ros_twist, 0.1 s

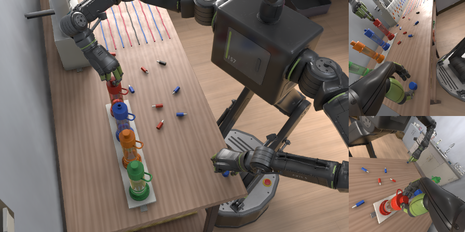R 403 -318 202, -1 0 -100, -18 98 0, 18, tips 16 32 124, 24 65 125, 6 65 125, -10 42 56, -22 42 51. L 297 146 40, 0 0 -100, -18 98 0, 34, tips 15 -22 124, 23 -72 125, 6 -72 125, -10 -40 66, -21 -39 60. Base. Camera 810 429 1120, -40 -42 -81, -73 68 0

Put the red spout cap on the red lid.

right_twist: {linear: {x: 0.000, y: 0.000, z: 0.000}, angular: {x: 0.00, y: 0.00, z: 0.00}}
right_gripper: {position: 0.026}
right_thumb: {thumb_x: -0.001, thumb_y: -0.026, thumb_z: 0.001}
right_index: {index_x: 0.002, index_y: 0.017, index_z: -0.001}
right_middle: {middle_x: -0.007, middle_y: 0.027, middle_z: 0.000}
right_ring: {ring_x: 0.000, ring_y: 0.000, ring_z: 0.000}
right_little: {little_x: 0.000, little_y: 0.000, little_z: 0.000}
left_twist: {linear: {x: 0.000, y: 0.000, z: 0.000}, angular: {x: 0.00, y: 0.00, z: 0.00}}
left_gripper: {position: 0.035}
left_thumb: {thumb_x: 0.000, thumb_y: 0.000, thumb_z: 0.000}
left_index: {index_x: 0.000, index_y: 0.000, index_z: 0.000}
left_middle: {middle_x: 0.000, middle_y: 0.000, middle_z: 0.000}
left_ring: {ring_x: 0.000, ring_y: 0.000, ring_z: 0.000}
left_little: {little_x: 0.000, little_y: 0.000, little_z: 0.000}
cmd_vel: {linear: {x: 0.000, y: 0.000}, angular: {z: 0.00}}
